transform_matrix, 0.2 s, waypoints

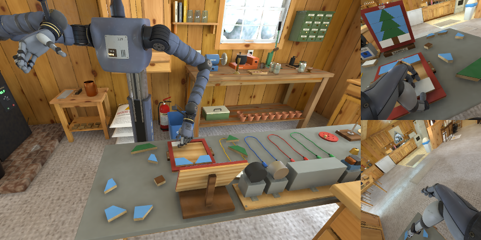R 530 -55 1310, 53 67 -52, 71 -69 -17, 96, tips 15 -12 123, 21 106 124, 4 106 125, -13 107 122, -28 104 102. L 297 356 820, 15 -39 -91, -96 -28 -4, 21, tips 17 -21 107, 17 -70 108, 6 -44 65, -10 -42 58, -22 -41 53. Base. Camera 1040 457 1428, -85 -10 -51, -13 99 2
right matrix: 0.468 0.708 0.529 0.530 0.277 -0.686 0.673 -0.055 0.839 -0.168 -0.517 1.310; gripper: 0.096; thumb: 0.015 -0.012 0.123; index: 0.021 0.106 0.124; middle: 0.004 0.106 0.125; ring: -0.013 0.107 0.122; little: -0.028 0.104 0.102
left matrix: 0.244 -0.958 0.151 0.297 -0.874 -0.285 -0.394 0.356 0.421 -0.036 -0.907 0.820; gripper: 0.021; thumb: 0.017 -0.021 0.107; index: 0.017 -0.070 0.108; middle: 0.006 -0.044 0.065; ring: -0.010 -0.042 0.058; little: -0.022 -0.041 0.053
base: 0.000 0.000 0.000

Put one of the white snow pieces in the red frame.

right matrix: 0.466 0.708 0.530 0.530 0.277 -0.686 0.673 -0.055 0.840 -0.167 -0.516 1.310
left matrix: 0.244 -0.958 0.151 0.296 -0.874 -0.285 -0.394 0.355 0.420 -0.036 -0.907 0.819; gripper: 0.022; thumb: 0.017 -0.020 0.107; index: 0.017 -0.071 0.108; ring: -0.010 -0.042 0.057; little: -0.021 -0.041 0.052
